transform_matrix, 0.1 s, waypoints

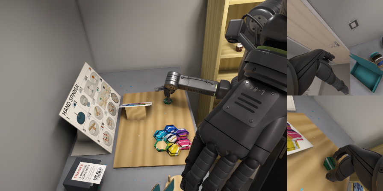R 169 -580 57, 1 1 -100, -51 -86 -1, 48, tips 12 9 105, 20 69 105, 5 70 105, -8 34 55, -18 33 50. L 568 6 519, 0 0 -100, -100 0 0, 81, tips 13 10 103, 18 -89 104, 3 -90 105, -11 -90 102, -24 -88 86. Base. Camera 708 84 749, -40 -68 -61, -82 57 -10
right matrix: 0.857 -0.515 0.010 0.169 -0.515 -0.857 0.007 -0.580 0.005 -0.011 -1.000 0.057; gripper: 0.048; thumb: 0.012 0.009 0.105; index: 0.020 0.069 0.105; middle: 0.005 0.070 0.105; ring: -0.008 0.034 0.055; little: -0.018 0.033 0.050
left matrix: 0.002 -1.000 -0.002 0.568 -1.000 -0.002 0.001 0.006 -0.001 0.002 -1.000 0.519; gripper: 0.081; thumb: 0.013 0.010 0.103; index: 0.018 -0.089 0.104; middle: 0.003 -0.090 0.105; ring: -0.011 -0.090 0.102; little: -0.024 -0.088 0.086
base: 0.000 0.000 0.000

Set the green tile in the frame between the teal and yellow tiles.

right matrix: 0.775 -0.632 0.001 0.161 -0.632 -0.775 0.005 -0.590 -0.002 -0.004 -1.000 0.054; gripper: 0.049; middle: 0.005 0.069 0.105
left matrix: 0.002 -1.000 -0.002 0.567 -1.000 -0.002 0.000 0.005 0.000 0.002 -1.000 0.519
